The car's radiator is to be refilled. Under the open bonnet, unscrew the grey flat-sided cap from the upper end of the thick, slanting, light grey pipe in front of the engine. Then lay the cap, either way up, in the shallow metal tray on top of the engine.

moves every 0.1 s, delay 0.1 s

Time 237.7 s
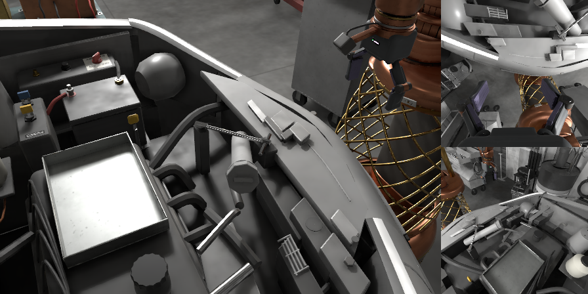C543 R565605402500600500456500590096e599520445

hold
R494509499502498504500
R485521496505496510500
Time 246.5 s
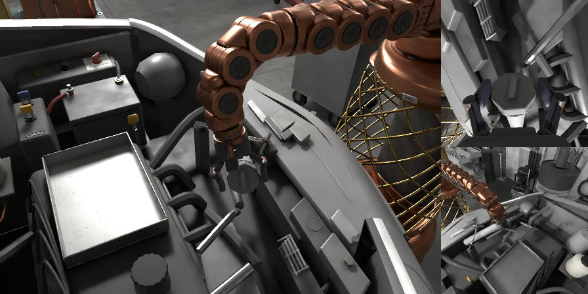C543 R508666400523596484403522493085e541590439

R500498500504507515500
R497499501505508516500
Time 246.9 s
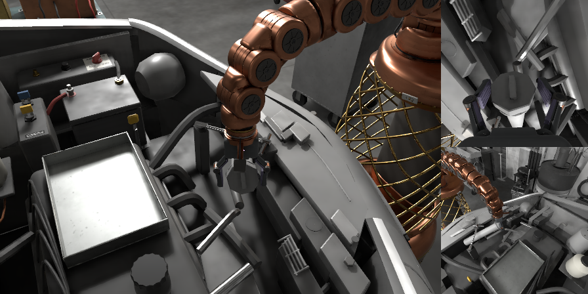C543 R507667401502599488400502504085e551578436

R499499501504508518500
R499498500504509517500
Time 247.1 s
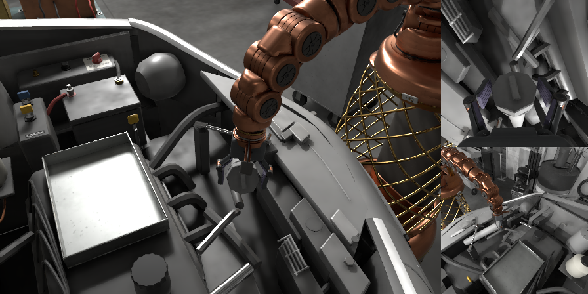C543 R507666400488599492401489509085e556573435

R498498500504509516500
R498498501504509516500
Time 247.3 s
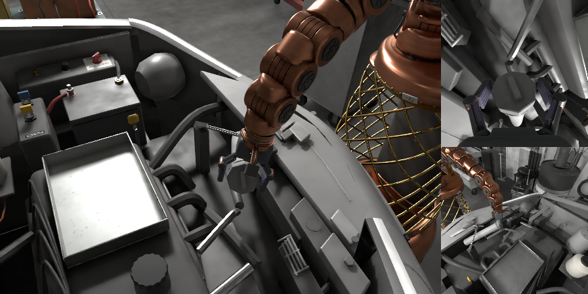C543 R507666401476597496404476515085e561571434

R499500501504509516500
R498499500504510516500
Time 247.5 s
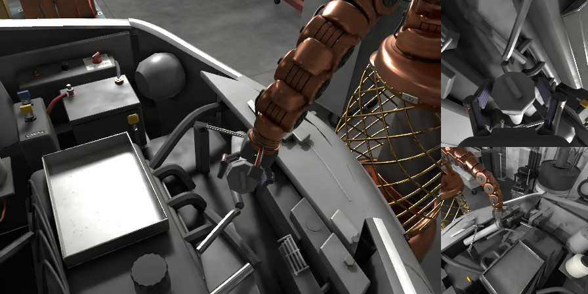C543 R506666401461592502410462522085e566570430

R499499501504510516500
R499499501504510516500
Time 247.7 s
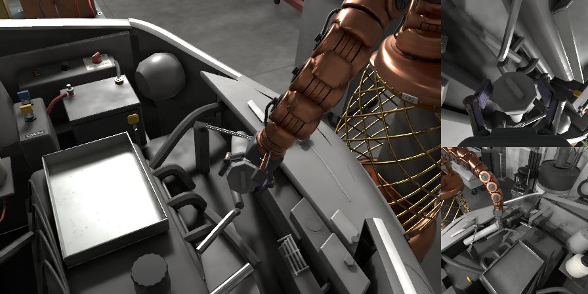C543 R506666401454588506415454525085e568570428

R498498501503511516500e520515481
R498499500503511516500
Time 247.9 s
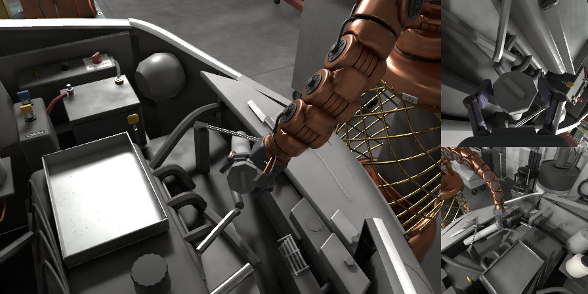C543 R506665401444582512423443530085e572572424

R500498501503511516500
R499498501503511516500
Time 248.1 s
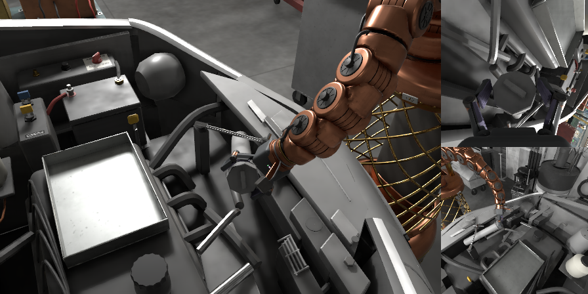C543 R505665401436575518432435534085e576576420

R499498501503511517500
R499499501503512517500
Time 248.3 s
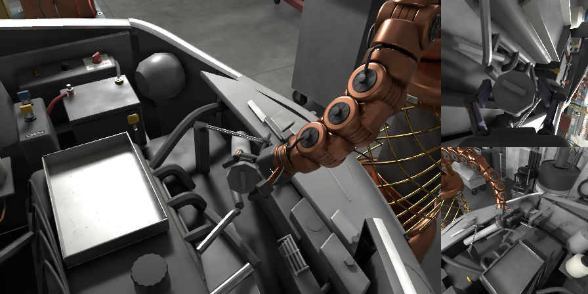C543 R505665401430567524443427538085e579580415

R500498500502512516500
R501498501502512516500
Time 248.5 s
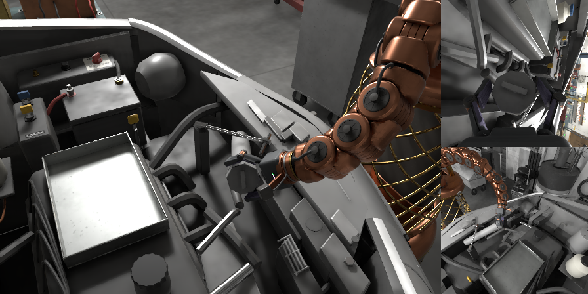C543 R505665401425558531455420540085e583586410

R501500503502512516500
R500499501502512516500
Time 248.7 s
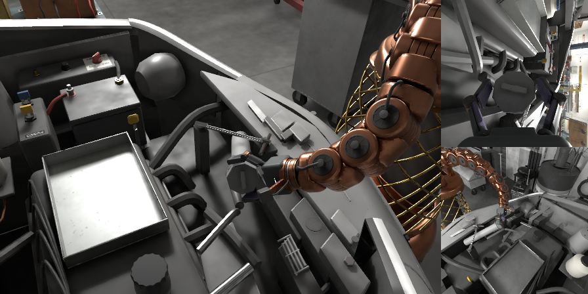C543 R505664401422549538468415543085e586592406

R500499502502512516500
R500498501501512517500
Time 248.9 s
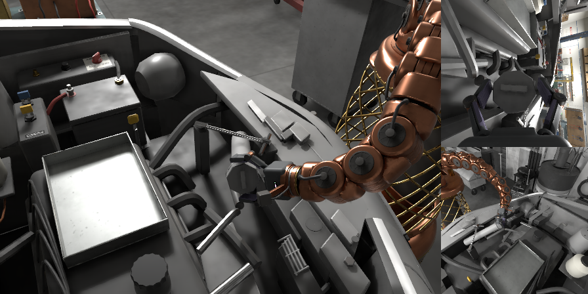C543 R505664402420540546481412544085e589600402

R501500502501511515500
R501501502501508512500
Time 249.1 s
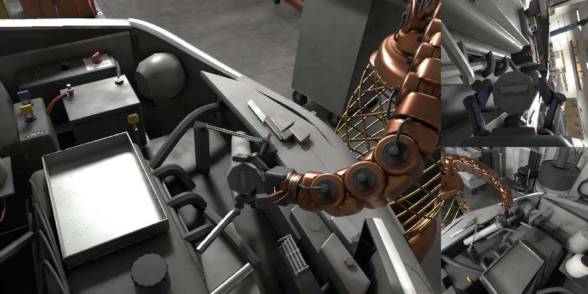C543 R504663401420530553496411545085e591609399

R501500501501505508500
hold
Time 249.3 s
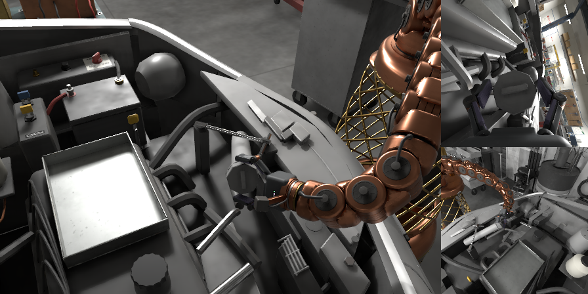C543 R505664402422523558506411544085e592617397

R500500501501501501500
hold
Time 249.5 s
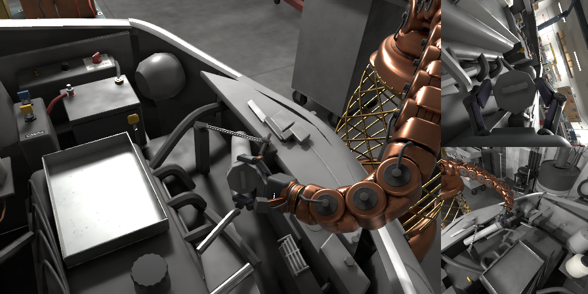C543 R505664402422520559510411544085e593620397

R500500501500500500476
hold
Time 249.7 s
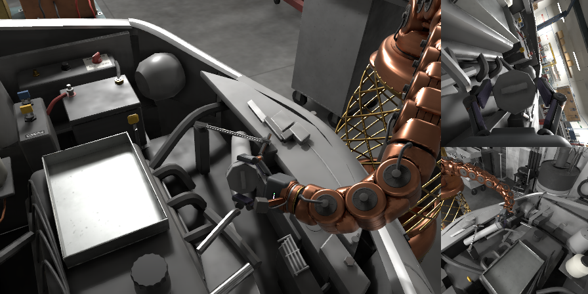C543 R505664402422520560510410543085e593621397

R500500500
hold
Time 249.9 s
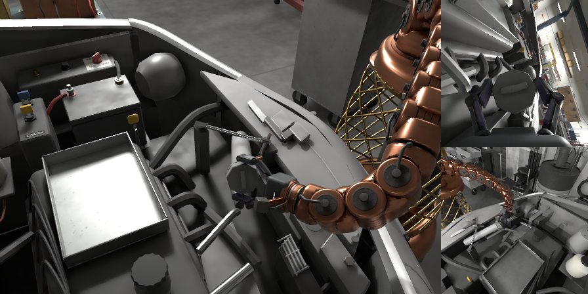C543 R505664402422520560510410543079e593620397

hold
hold
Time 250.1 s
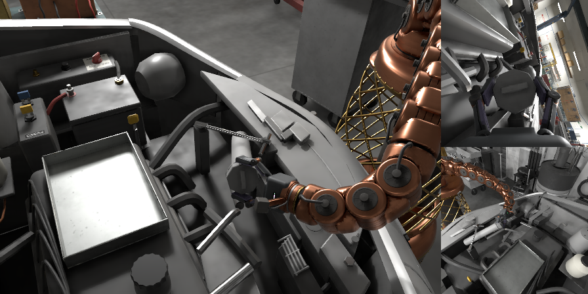C543 R505664402422520560510410543074e593620397

hold
hold
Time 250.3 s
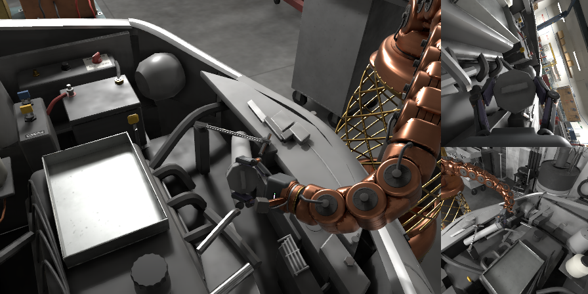C543 R505664402422520560510410543074e593620397

R499500501500499498500
R499500500500497493500
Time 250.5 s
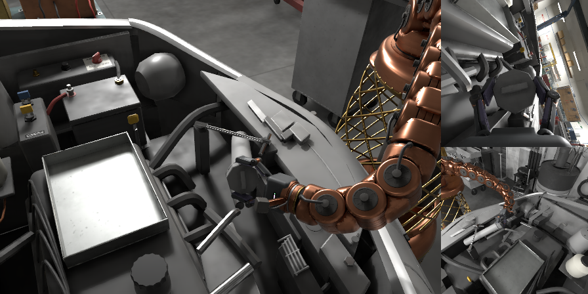C543 R505664402422520560510410543073e593620397

R499501500500494488500
R499501500500493484500
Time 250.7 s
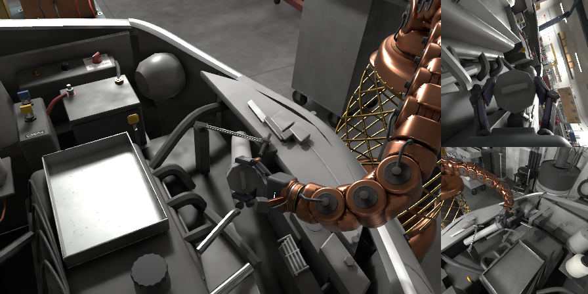C543 R505664402422523558505410544073e592617397

R499501500500492482500
R499501500500492482500
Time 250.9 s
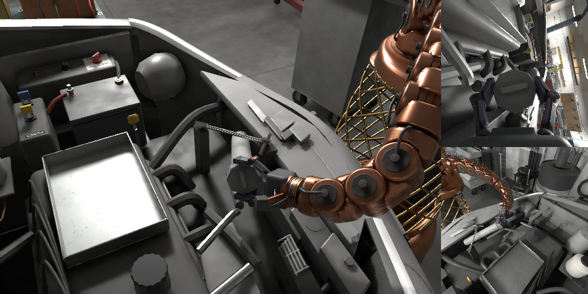C543 R505664401422532554493410544073e591608399

R500501500500492482500
R500501500500491482500
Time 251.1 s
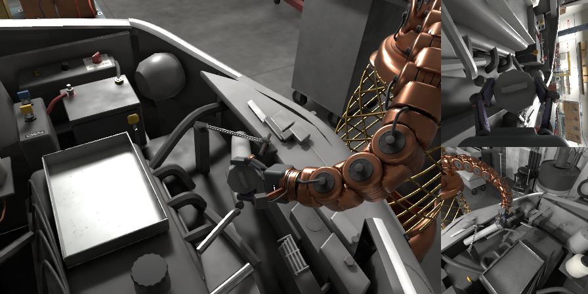C543 R505664401424543548479413544073e588600401

R500501500500491481500
R500501500500492482500
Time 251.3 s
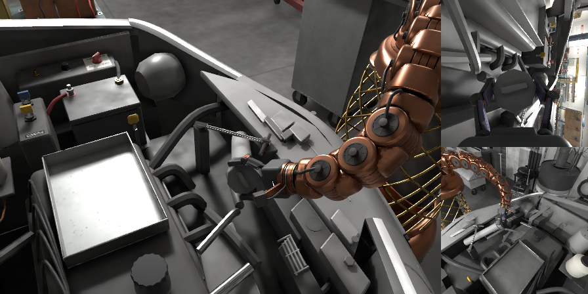C543 R505665401427553543465416542073e585593405

R500501500500492482500
R500501500500491482500
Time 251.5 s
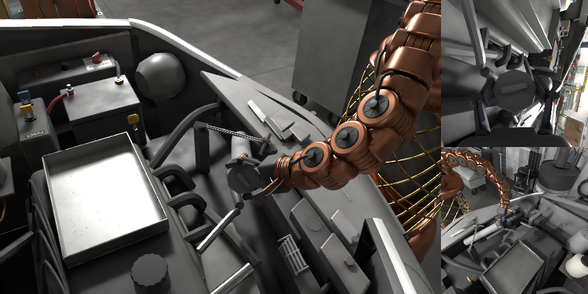C543 R505665401432562539451422540073e582587408

R500501500500491482500
R500500500500491482500
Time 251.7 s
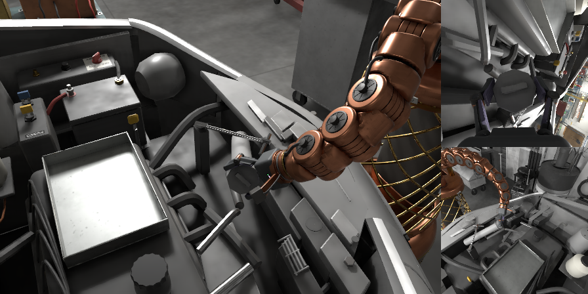C543 R506665401438571534439430536073e579583411

R500500500500491482500
R500500500500491482500
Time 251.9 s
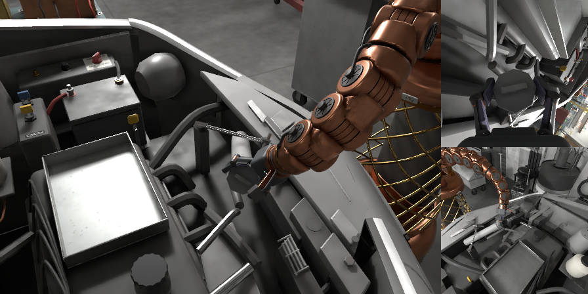C543 R506665401446579530428439532073e575579414

R500500500500491482500
R500500500500491482500
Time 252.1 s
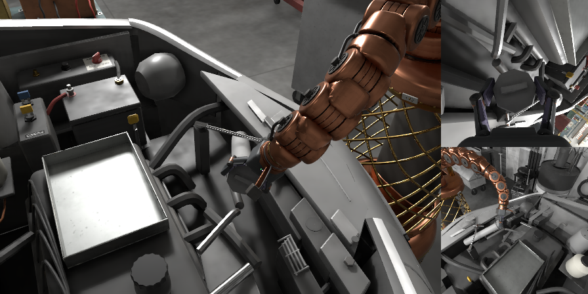C543 R506665401458587526417452527073e569577417

R500500500500491482500
R500500501500491482500
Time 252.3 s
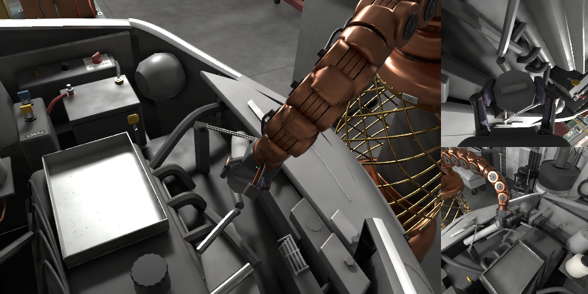C543 R506666401466591524411460523073e567577418

R500500500499491482500
R500499499499491483500
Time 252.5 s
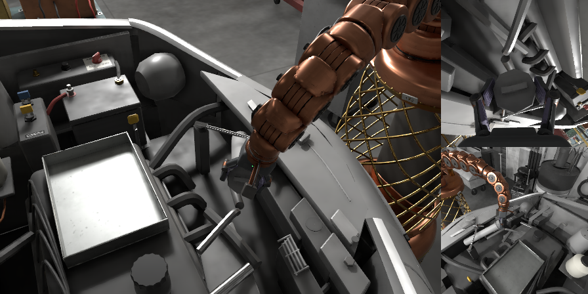C543 R507666400477595522405473517073e563579419

R500498498499492485500
R500499498499494487500
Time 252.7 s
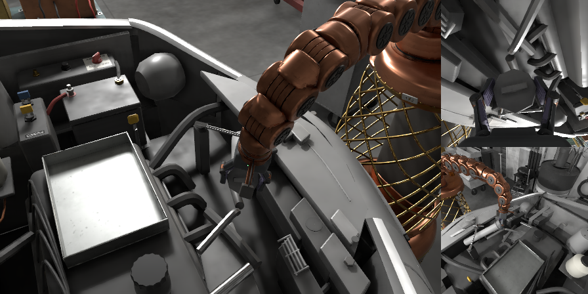C543 R507665400488597521402485511073e559583420

R501500498499495489500e482527506
R502501498
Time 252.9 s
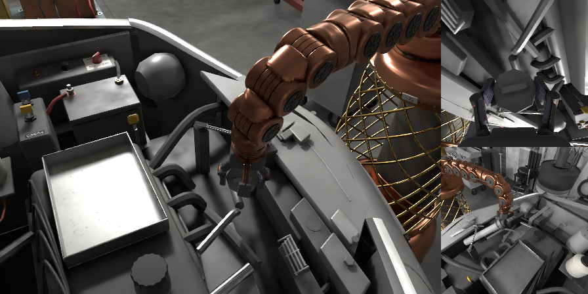C543 R507665400496598520400494506073e555588421

R502501500500499497500
hold
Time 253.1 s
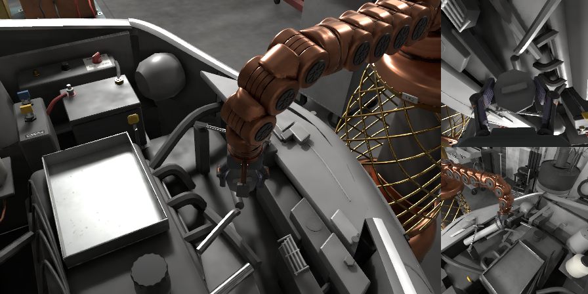C543 R507665399500598519400499504073e552591422

hold
hold
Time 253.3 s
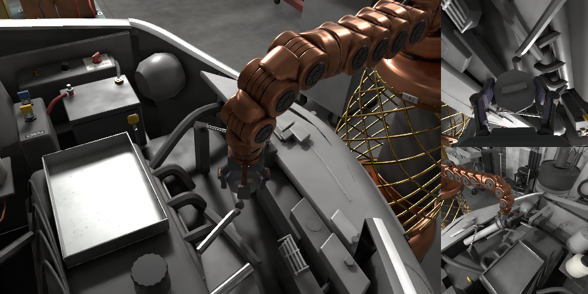C543 R507665399501598519400500504073e552593422

hold
R499494495497503502500
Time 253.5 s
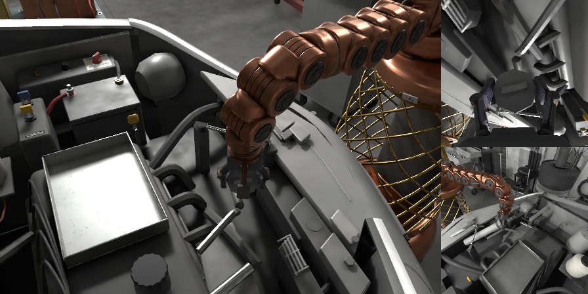C543 R507665399501598519400500504073e552593422

R497489489493506504500
R495483488490509507500
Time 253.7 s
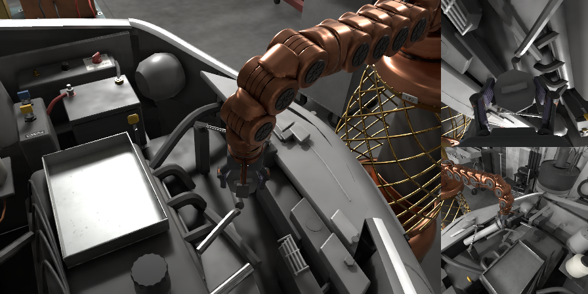C543 R506663397499599515400498508073e553589422

R494484491488511508500
R492479493487512508500e509461515
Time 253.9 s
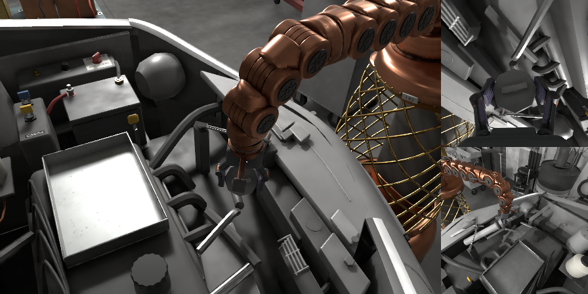C543 R505661395495599509401494514073e553585423

R489479496487512508500e507467517
R485479498487512508500e504472519
